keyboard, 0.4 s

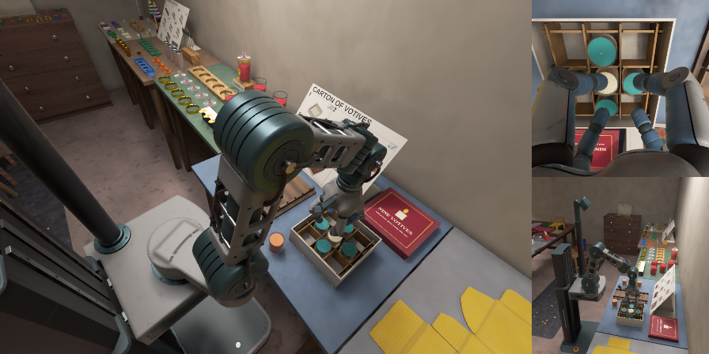R 216 582 378, 1 100 1, 12 -1 99, 52, tips 0 -35 158, 36 0 158, 0 36 158, -35 0 158. Base. Camera 694, 3 73 68, 100 -4 0

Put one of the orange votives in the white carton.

> a85 s18 x1
